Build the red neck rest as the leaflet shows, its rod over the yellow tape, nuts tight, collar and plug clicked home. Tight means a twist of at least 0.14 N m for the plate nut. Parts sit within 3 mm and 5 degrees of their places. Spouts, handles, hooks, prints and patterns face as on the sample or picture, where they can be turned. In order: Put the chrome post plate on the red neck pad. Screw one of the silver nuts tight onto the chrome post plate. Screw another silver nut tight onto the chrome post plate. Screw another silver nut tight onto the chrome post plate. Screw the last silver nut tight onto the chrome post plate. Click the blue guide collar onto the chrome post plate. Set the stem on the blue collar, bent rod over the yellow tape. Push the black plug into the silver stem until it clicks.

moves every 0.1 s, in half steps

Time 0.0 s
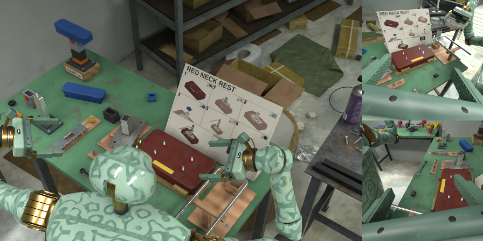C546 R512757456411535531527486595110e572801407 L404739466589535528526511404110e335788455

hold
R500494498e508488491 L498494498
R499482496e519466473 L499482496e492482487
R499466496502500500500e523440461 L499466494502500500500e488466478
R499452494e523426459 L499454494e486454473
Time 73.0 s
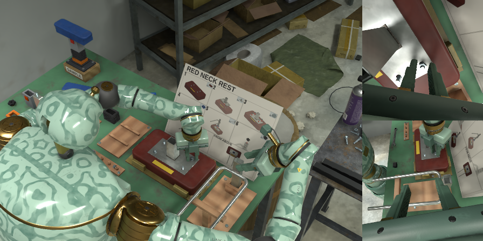C546 R540760457438567541554499584046e545747373 L502811501500600500598500521021e433738511

L498500500500384500500
L498498500500388500500
L498498500498406500500
L498500500498428500500
L500500500500460500500
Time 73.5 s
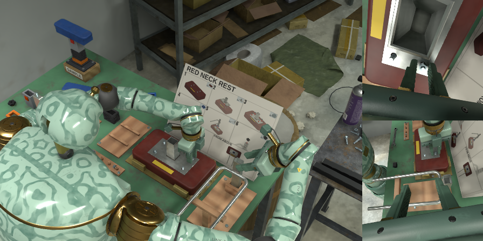C546 R540760457438567541554499584046e545747373 L502811501500600500550500586021e432740511

hold
hold
L498498500500500500479
hold
hold
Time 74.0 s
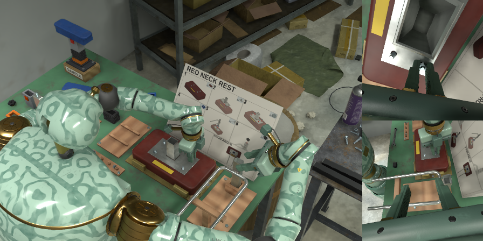C546 R540760457438567541554499584046e545747373 L502811501500600500548500588012e432740511

hold
L498500498500508500500
L498500498500546500500
L498500498500590500500
L498500498500612500500
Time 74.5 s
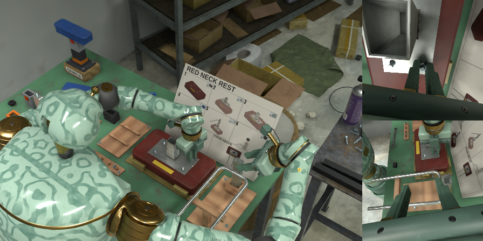C546 R540760457438567541554499584046e545747373 L502811501500600500580500560012e432739511

L498498498500616500500
L498498498500616500500
L498498498502616500500
L498498498502614498500
L498498498500614500500
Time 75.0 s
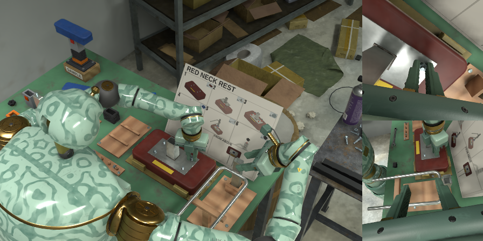C546 R540760457438567541554499584046e545747373 L502811501500600500592500461012e433736511

L498498498500616500500
L498498498500616500500
L498498498500616500500
L498498498500616500500
L498498498500616500500
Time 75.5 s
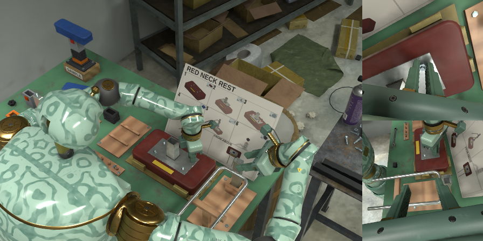C546 R540760457438567541554499584046e545747373 L502811501500600500513500401012e434734510

L498498498500616500500
L498498498500616500500
L498498498500616500500
L498498498500614498500
L498498498500614498500
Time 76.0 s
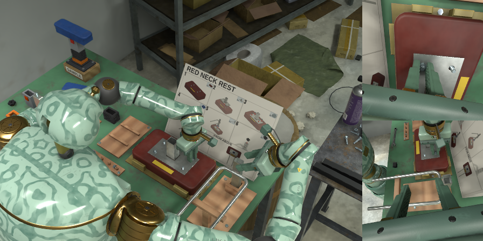C546 R540760457438567541554499584046e545747373 L502811501500600500421500439012e434732510

L498498498502616500500
L498498498502616500500
L498498498500616500500
L498498498500616500500
L498498498500616500500
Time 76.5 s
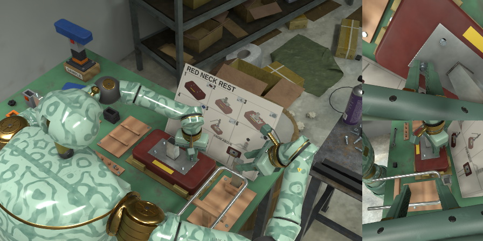C546 R540760457438567541554499584046e545747373 L502811501500600500407500538012e434731509

L498498498500612500500
L498498498500594500500
L498498498500572500500
L498498498500540500500
hold
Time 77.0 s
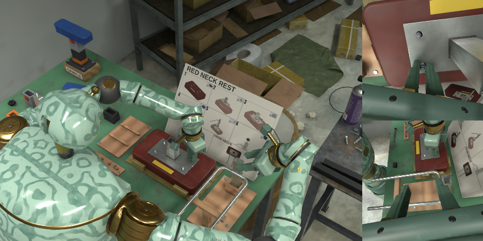C546 R540760457438567541554499584046e545747373 L502811501499600500448500586012e435730509

hold
hold
L498498498500500500510
L498496498500500500509
hold
hold
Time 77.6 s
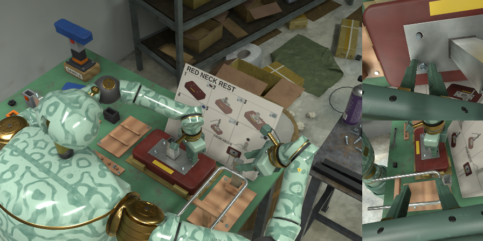C546 R540760457438567541554499584046e545747373 L502811500499600500449500586021e435730509

L500500502500474500500
L500500500500430500500
L500500500500396500500
L500498500500386500500
L498498500500384500500
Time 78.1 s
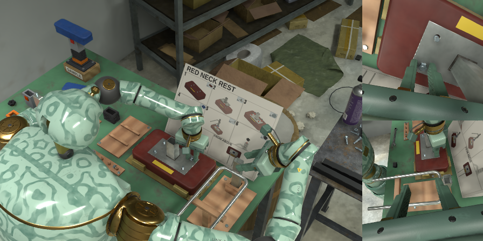C546 R540760457438567541554499584046e545747373 L502811501499600500408499539021e435731509

L498498500500384500500e495510505
L498500500500384498500
L500500500500384498500
L500500498500386500500
L500498498498386500500
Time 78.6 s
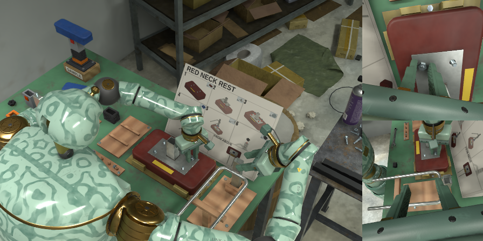C546 R540760457438567541554499584046e545747373 L502811501500600500420500440021e434733510

L498498498498384500500
L498500500500384500500
L498500500500384500500
L500498500500384500500
L500498500500384500500
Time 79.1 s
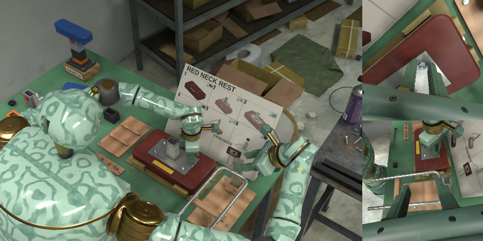C546 R540760457438567541554499584046e545747373 L502811500500600500512500401021e433734510

L500500500500384500500
L498500500500384500500
L498498500500386500500
L498498500500386500500
L500500500500384500500
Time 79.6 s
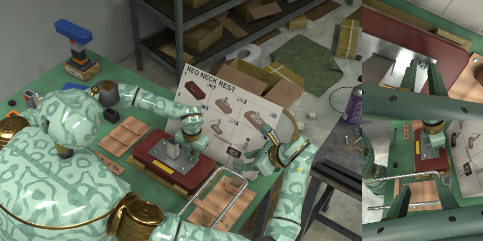C546 R540760457438567541554499584046e545747373 L502811500500600500587500451021e433736510

L500500500498384500500
L498498500500384500500
L498498500500384500500
L498500500500384500500
L500500500500396500500
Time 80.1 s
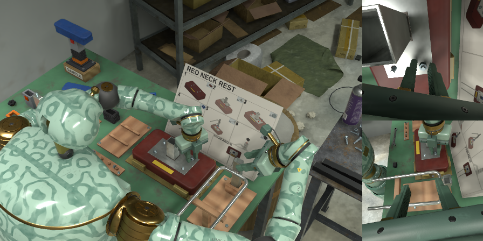C546 R540760457438567541554499584046e545747373 L502811500500600500586500551021e432739511

L500498500500416500500
L498498500500444500500
L498500498498474500500
hold
hold
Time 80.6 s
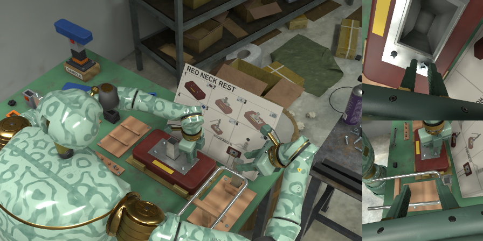C546 R540760457438567541554499584046e545747373 L502811500500600500548500588021e432740511

L500498500502500500479
hold
hold
hold
L498498498500526500500
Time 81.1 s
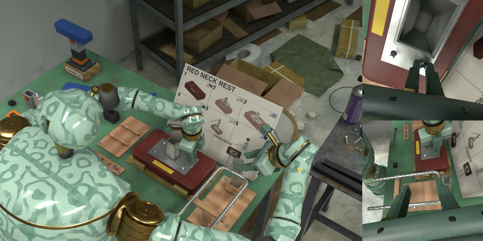C546 R540760457438567541554499584046e545747373 L502811501499600501548500588012e432740511

L498498498500570500500
L498498498500604500500
L498498498500614500500
L498498498500614500500
L498498498500616500500
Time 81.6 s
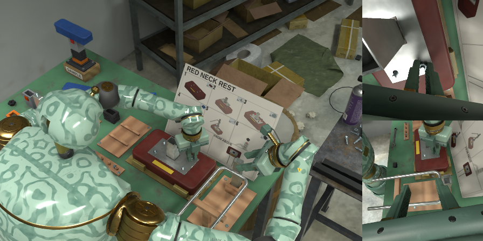C546 R540760457438567541554499584046e545747373 L502811501500600500597500523012e433737511

L498498498500616500500
L498498498500616500500
L498498498500616500500
L498498498500616498500
L498498498500614498500
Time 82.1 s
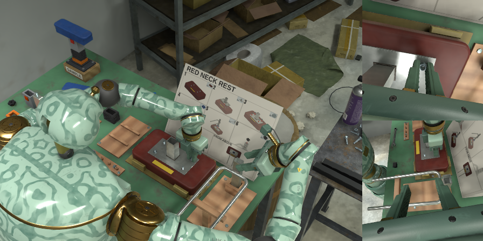C546 R540760457438567541554499584046e545747373 L502811501500600500569500427012e433735510

L498498498500614500500
L498498498500616500500
L498498498500616500500
L498498498500616500500
L498498498500616500500
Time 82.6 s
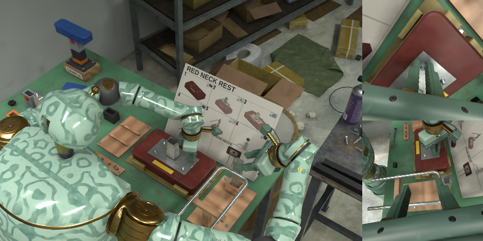C546 R540760457438567541554499584046e545747373 L502811501500600500472500404012e434733510

L498498498500616500500
L498498498500616500500
L498498498500616500500
L498498498500614498500
L498498498500614498500
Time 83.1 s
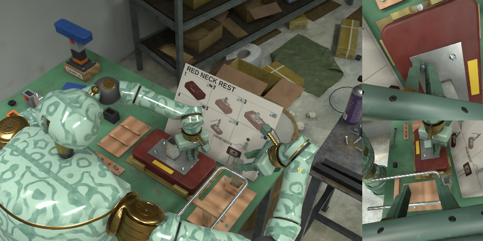C546 R540760457438567541554499584046e545747373 L502811501499600500406499466012e434732509

L498498498502616500500
L498498498502616500500
L498496498500616500500
L498496498500604500500
L498496498500584500500
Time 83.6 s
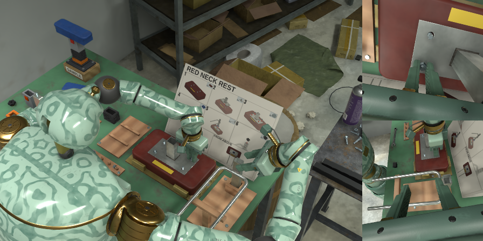C546 R540760457438567541554499584046e545747373 L502811501500600500428500570012e435731509

L498496498500556500500
L498496498500526500500
hold
L498496498500500500500
hold
L498496498500500500510
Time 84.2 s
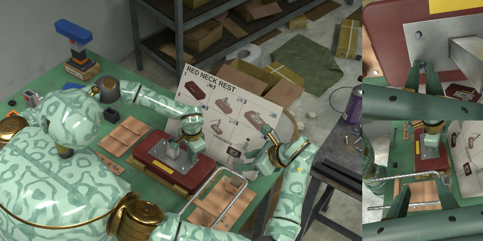C546 R540760457438567541554499584046e545747373 L502811501500600500449500586012e435730509

L498496498500498500509
hold
hold
L500500502500476500500
L500500500500432500500
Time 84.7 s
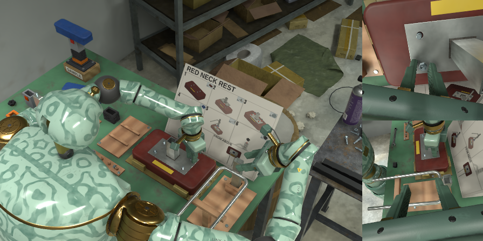C546 R540760457438567541554499584046e545747373 L502811501500600500443500582021e435730509

L500498500500398500500
L498498500500384500500
L498500500500384500500
L498500500500384500500
L500498500500384500500e493512505
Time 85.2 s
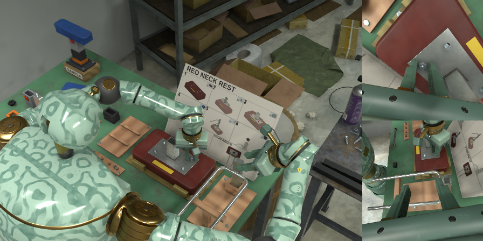C546 R540760457438567541554499584046e545747373 L502811501499600500400499498021e435731509

L500498500500384498500
L498500500500384498500
L500500498498386500500
L500500498498386500500
L498498500500384500500
